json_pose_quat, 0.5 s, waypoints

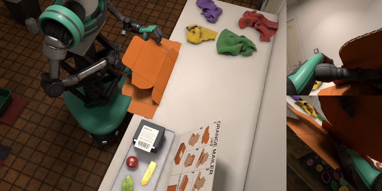R 360 -36 749, 39 8 -92, 90 20 40, 30, tips 55 104 75, 27 143 97, 4 154 101, -17 145 98, -40 123 85. L 405 115 898, 78 -27 -57, -62 -16 -77, 35, tips 105 13 75, 19 -37 106, 5 -37 105, -10 -36 102, -21 -38 93. Base. Camera 712 -935 2073, -19 50 -84, 93 36 0
{"right": {"position": [0.360, -0.036, 0.749], "rotation": [0.128, 0.612, 0.765, 0.157], "gripper": 0.030, "thumb": [0.055, 0.104, 0.075], "index": [0.027, 0.143, 0.097], "middle": [0.004, 0.154, 0.101], "ring": [-0.017, 0.145, 0.098], "little": [-0.040, 0.123, 0.085]}, "left": {"position": [0.405, 0.115, 0.898], "rotation": [0.197, -0.636, 0.617, -0.420], "gripper": 0.035, "thumb": [0.105, 0.013, 0.075], "index": [0.019, -0.037, 0.106], "middle": [0.005, -0.037, 0.105], "ring": [-0.010, -0.036, 0.102], "little": [-0.021, -0.038, 0.093]}, "base": [0.000, 0.000, 0.000]}

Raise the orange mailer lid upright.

{"right": {"position": [0.356, -0.037, 0.735], "rotation": [0.108, 0.615, 0.769, 0.134], "gripper": 0.014, "thumb": [0.055, 0.104, 0.074], "index": [0.027, 0.135, 0.106], "middle": [0.006, 0.140, 0.114], "ring": [-0.018, 0.137, 0.105], "little": [-0.039, 0.123, 0.085]}, "left": {"position": [0.440, 0.115, 0.932], "rotation": [0.144, -0.651, 0.630, -0.399], "gripper": 0.040, "thumb": [0.102, 0.019, 0.075], "index": [0.019, -0.033, 0.107], "middle": [0.006, -0.037, 0.105], "ring": [-0.009, -0.036, 0.101], "little": [-0.019, -0.039, 0.094]}}
